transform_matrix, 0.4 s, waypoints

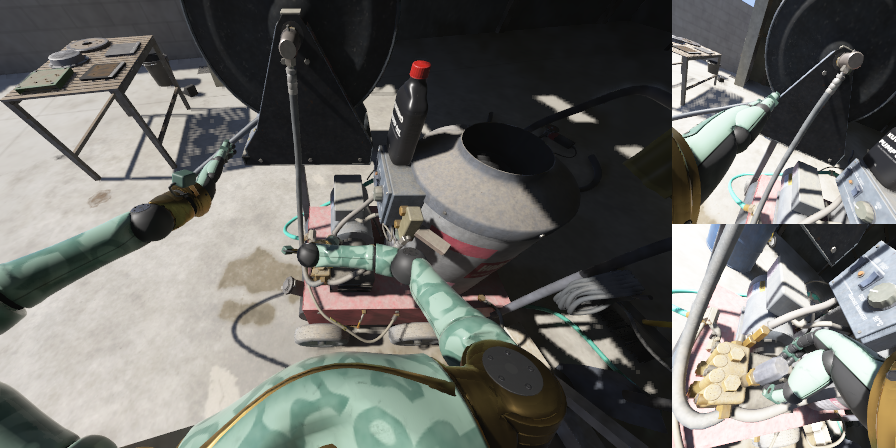R 443 -80 628, 0 -1 -100, 69 -72 0, 39, tips 13 14 104, 17 65 105, 4 66 105. L 521 64 932, 25 -91 -34, -97 -26 0, 24, tips 47 -87 62, 22 -120 81, 3 -129 86. Head -14 54. Camera 127 -16 1252, 56 -14 -82, -25 -97 0
right matrix: 0.722 0.692 0.000 0.443 0.692 -0.722 -0.007 -0.080 -0.005 0.005 -1.000 0.628; gripper: 0.039; thumb: 0.013 0.014 0.104; index: 0.017 0.065 0.105; middle: 0.004 0.066 0.105
left matrix: 0.090 -0.965 0.245 0.521 -0.325 -0.262 -0.909 0.064 0.941 0.002 -0.337 0.932; gripper: 0.024; thumb: 0.047 -0.087 0.062; index: 0.022 -0.120 0.081; middle: 0.003 -0.129 0.086
head: -0.249 0.950

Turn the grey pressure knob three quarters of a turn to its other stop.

right matrix: 0.741 0.671 -0.001 0.442 0.671 -0.741 -0.004 -0.078 -0.003 0.002 -1.000 0.628; gripper: 0.040; thumb: 0.013 0.013 0.104; index: 0.018 0.066 0.105; middle: 0.004 0.066 0.106
left matrix: 0.090 -0.966 0.244 0.521 -0.327 -0.260 -0.908 0.063 0.941 0.002 -0.340 0.933; thumb: 0.048 -0.087 0.063; index: 0.022 -0.120 0.082; middle: 0.004 -0.128 0.087
